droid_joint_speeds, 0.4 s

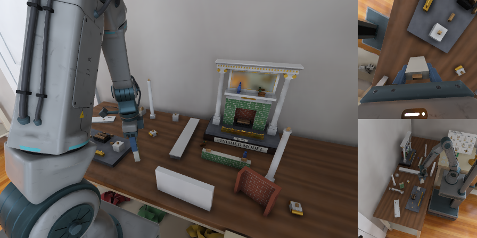R joints 11 22 31 132 -22 31 -83, 406 105 92, 0 0 -100, 85 52 0, 50. Torso joints 528. Base. Camera -16 -258 525, 79 33 -52, 37 -93 -2

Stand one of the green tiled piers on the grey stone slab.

[-0.16, -0.15, -0.07, -0.11, 0.25, 0.19, 0.59, 0.64, 0.000, 0.000, 0.000, 0.000]
